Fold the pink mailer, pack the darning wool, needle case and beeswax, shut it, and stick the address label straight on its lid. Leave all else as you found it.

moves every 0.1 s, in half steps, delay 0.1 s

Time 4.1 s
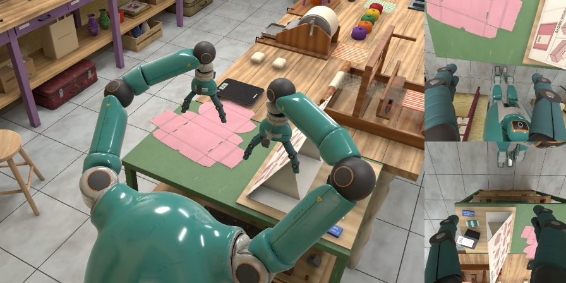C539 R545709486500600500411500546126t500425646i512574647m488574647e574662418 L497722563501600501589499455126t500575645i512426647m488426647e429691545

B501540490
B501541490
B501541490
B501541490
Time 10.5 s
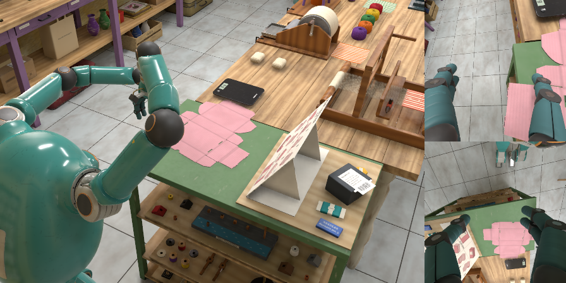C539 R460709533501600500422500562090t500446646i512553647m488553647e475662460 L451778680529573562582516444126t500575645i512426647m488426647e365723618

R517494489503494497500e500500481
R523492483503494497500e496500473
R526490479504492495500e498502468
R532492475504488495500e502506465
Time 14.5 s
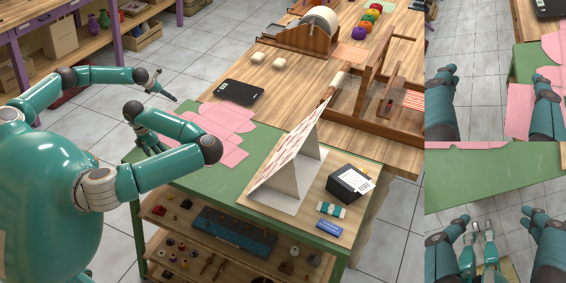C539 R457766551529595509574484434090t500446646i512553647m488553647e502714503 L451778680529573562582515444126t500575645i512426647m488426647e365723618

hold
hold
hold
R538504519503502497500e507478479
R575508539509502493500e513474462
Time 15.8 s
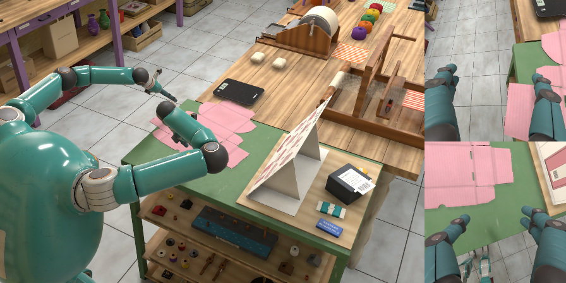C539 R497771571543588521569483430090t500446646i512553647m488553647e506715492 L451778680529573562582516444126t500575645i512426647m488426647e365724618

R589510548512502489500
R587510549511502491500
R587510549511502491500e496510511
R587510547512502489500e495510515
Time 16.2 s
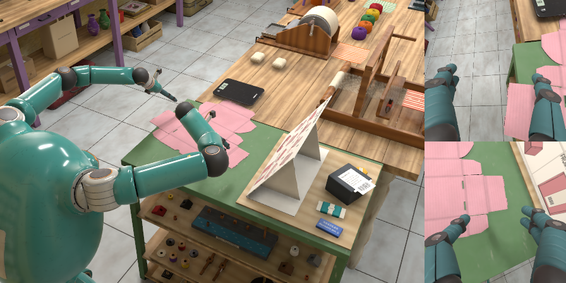C539 R517773581550583527567483427090t500446646i512553647m488553647e506718493 L451778680529573562582516444126t500575645i512426647m488426647e365723618

R587510547512502489500
R587514549512502489500
R589512550512502489500
R582510545510502491500
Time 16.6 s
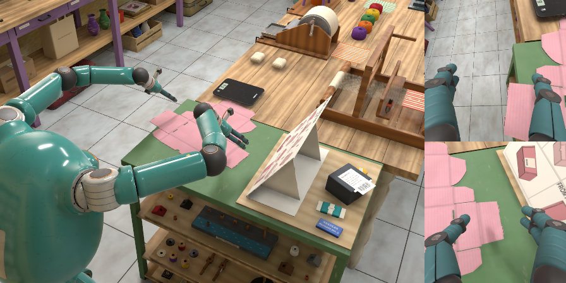C539 R539775592557575532564484425090t500446646i512553647m488553647e504722499 L451778680529573562582516444126t500575645i512426647m488426647e365723618

R550506528506500494500
R515502512
R499500502503500499500
R497500501
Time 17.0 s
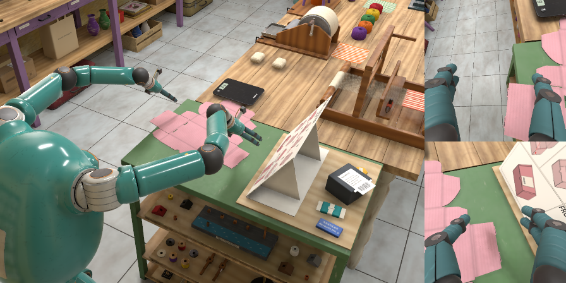C539 R545776595559573534563484424090t500446646i512553647m488553647e503724502 L451778680529573562582516444126t500575645i512426647m488426647e365723618

R499506502 L501506503
R503536510 L502532511500498500500
R507568517 L506560519
R507580517 L506570519
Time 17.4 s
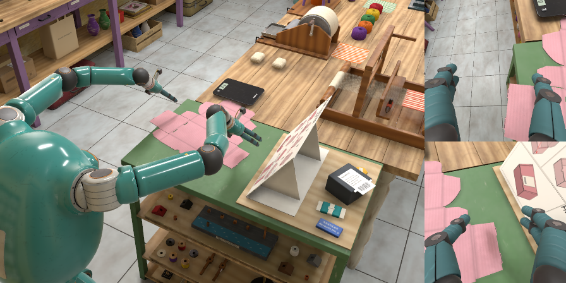C539 R546783597559573534563484424090t500446646i512553647m488553647e501728504 L452784682528573562582516445126t500575645i512426647m488426647e368728616

R506570515 L505560516
R502556507 L500550506
R499546502 L498540499
R500526500 L500524500
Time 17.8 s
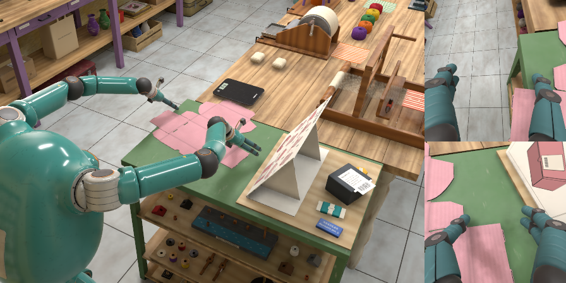C539 R547795599559572535563485424090t500446646i512553647m488553647e499735508 L452794684529572563582515445126t500575645i512426647m488426647e371734614

hold
hold
R500516500496498501500t500498500 L501516498501500504500
hold
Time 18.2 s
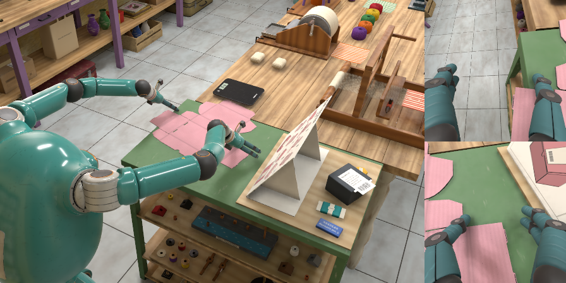C539 R547795599559572536563486424089t500447646i512553647m488553647e499735507 L452795684530572562583513445126t500576645i512426647m488426647e371734614

Rt500497499 Lt500499501
R497516497 L497514497t500499501
R481514487494498498500 L477514481502498507500
R462514476494496498500t500497500 L452512462t500499500
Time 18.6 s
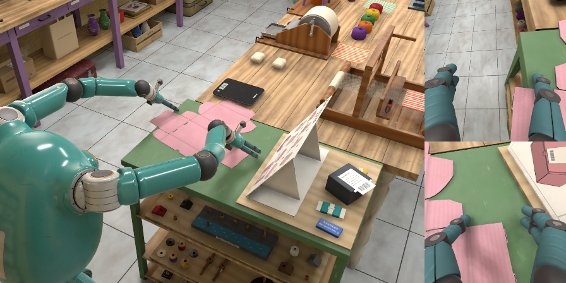C539 R546796599559572537564487424089t500447645i512553647m488553647e500735506 L451795683530572562583512446126t500576645i512426647m488426647e368734616

R449512470494494498500t500496500 L436510452501496509500
R447512469492494499500 L433510454501496509500t500496501
R451512470492494499500 L435508454501496509500
R451512470494494500500 L435508454t500495502
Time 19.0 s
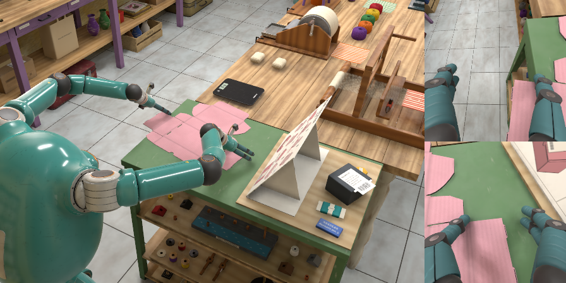C539 R537796594558572538566487426091t500445645i512553647m488553647e503734499 L440795675528572563585512449126t500577644i512426647m488426647e353731621

R450512468494494498500 L439502456502496505500
R450510468494492498500 L441496456501496503500t500499500
R451510470t500498501 L441498456499496502500t500501500e449482506
R451510470494494500500e506492487 L441498456499494502500e453482503
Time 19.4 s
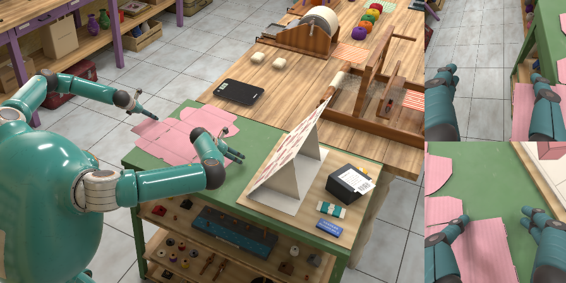C539 R527795588556572541569487429091t500445645i512553647m488553647e505733493 L426796665524572565586515451126t500573646i512426647m488426647e340728623

R449510470494494500500 L442500454499494502500t500502500e453486501
R450510468494494500500 L441498456
R452510468494494500500 L441502456499496502500
R452510468494494498500 L441500456500494500500
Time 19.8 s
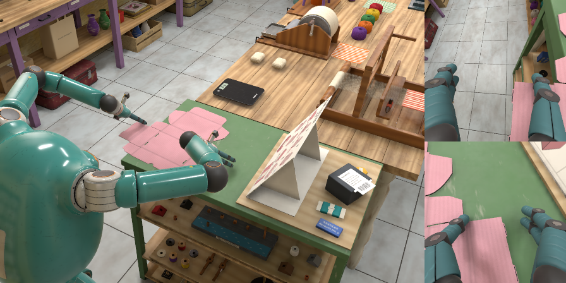C539 R515795582555572543572486431092t500444646i512553647m488553647e507732490 L412795655521572566588515454126t500575646i512426647m488426647e330725623

R451510470494494498500t500499500 L443500457500494500500
R455510472496494499500 L446500460499494502500
R471510479 L467500474
hold
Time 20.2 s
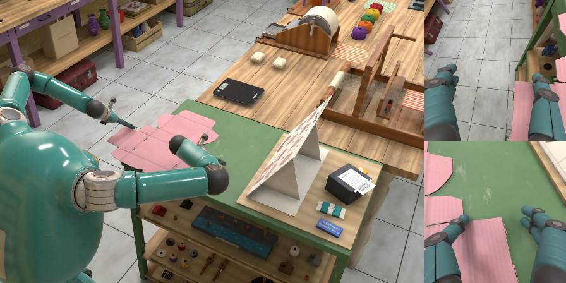C539 R507795578554572545573486434091t500445646i512553647m488553647e507732487 L401795647519572566589516458126t500575646i512426647m488426647e322724622

Rt500500499
hold
hold
hold
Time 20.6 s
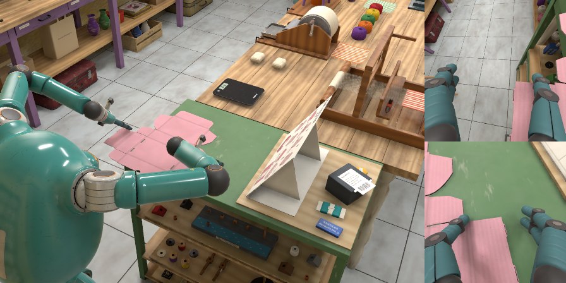C539 R506795578554572544573486434091t500445645i512553647m488553647e507732487 L401795647519573566589516458126t500575646i512426647m488426647e322724622

B496500503
B484499511
R496508494 B472499519
B469499521
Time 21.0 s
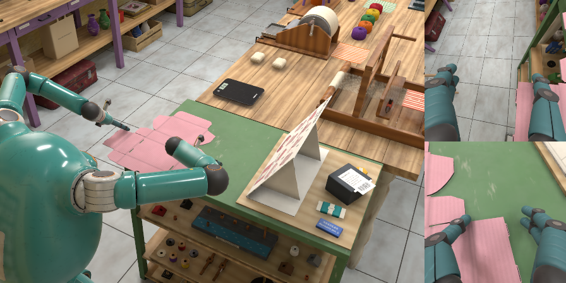C539 R501795577552572546575487435088t500448645i512553647m488553647e504732486 L394796643516573567590516460126t500575646i512426647m488426647e315724615

R493508491494498498500 L495498496 B477500515
Rt500496501
hold
hold
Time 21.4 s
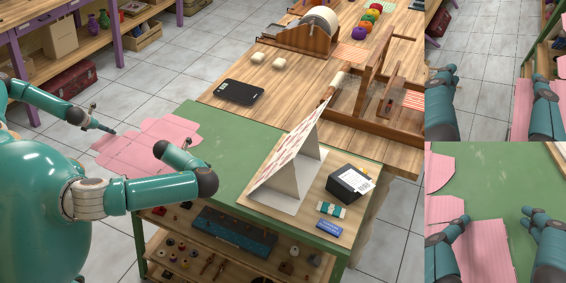C539 R494795575551572547577486438090t500446646i512553647m488553647e500732485 L385795638515572567591516463126t500575646i512426647m488426647e308724609

hold
hold
R501510498t500498500
hold
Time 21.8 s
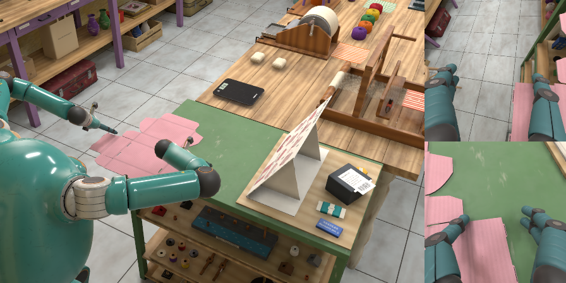C539 R494795575551572547577486438091t500445646i512553647m488553647e500732485 L386795639515573567591516463126t500575646i512426647m488426647e308724609

hold
hold
R494506485498500499500 L496500488
R490508473496500499500t500499500 L493502477
R491510476 L496502482
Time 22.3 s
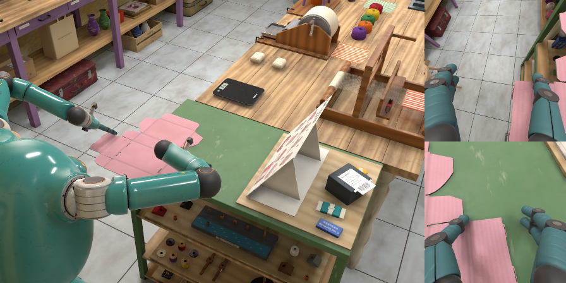C539 R493795573550572547577487438092t500444646i512553647m488553647e501732484 L385795636515573567591516463126t500575646i512426647m488426647e308725609

L498500493
R500510494
Rt500501500
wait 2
R501470504493502502500t500492500i500509500m500509500 L495474502496498499500
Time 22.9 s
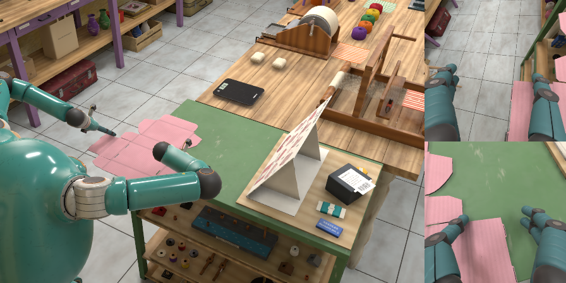C539 R493795572551572547577487438092t500444645i512553647m488553647e501732483 L385795635515573567591516463126t500575646i512426647m488426647e308725609

R499438515490506505500t500488499i500512500m500512500 L490448505492496497500
R488432521490516511500 L488446498489494494500
R474464514487522519500t500495499 L487466487485492495500
R469484510486526521500t500500501 L489482477481490493500
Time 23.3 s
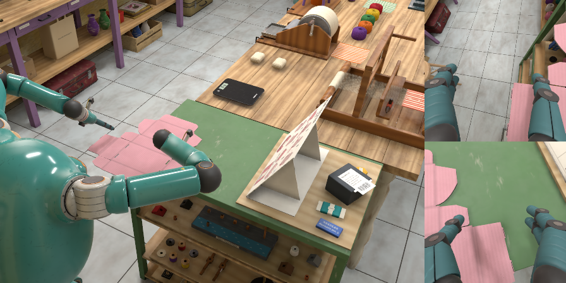C539 R491785575549578539573488433114t500433645i512564647m488564647e499726489 L383787635515576563593511465126t500575646i512426647m488426647e303718608

R471490509486526521500t500501501 L490492469479490493500
R470494507486526521500 L488498466477488492500
R470494507486526521500 L489502464478488490500
R470494509486528521500 L490502467478488490500
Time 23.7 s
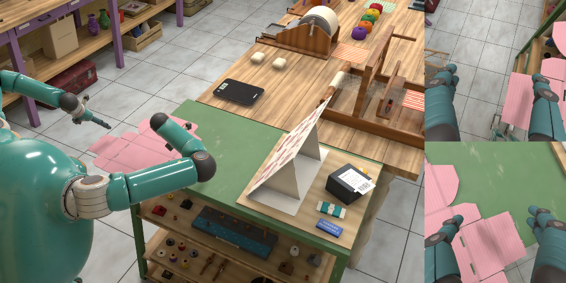C539 R485783576541588522560492421114t500434646i512565647m488565647e495726499 L380785628515584552596500472126t500575646i512426647m488426647e299716606

R472494507486528523500 L488504466477490492500
R472494507486526523500 L488504466477490492500
R470496507486526521500 L489504464477490492500
R470494509486526521500 L489504464476488490500
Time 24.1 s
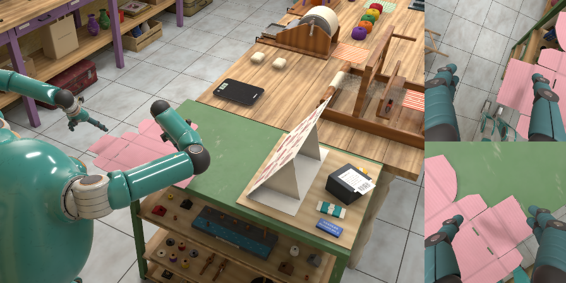C539 R478782577529596505544492411114t500434646i512565647m488565647e491726507 L378786620517591539598490481126t500575646i512426647m488426647e295714604

R470494507486526521500 L489502464476488490500
R472494507488526521500 L488502466477490492500e479488488
R472496507488526521500 L489504464477490492500e483484488
R472496507486526521500 L491504465477488492500e479490488
